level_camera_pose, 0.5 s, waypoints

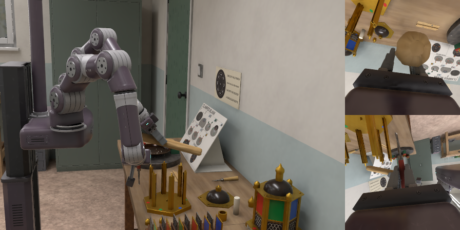R -111 456 1266, 0 46 89, -100 3 -2, 16. L -32 430 1461, 64 75 14, -22 0 98, 40. Base. Camera 1470, 1 22 98, 100 -3 0
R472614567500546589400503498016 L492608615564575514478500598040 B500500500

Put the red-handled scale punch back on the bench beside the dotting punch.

R472614567500546589400503498000 L491641617564575513479501598031
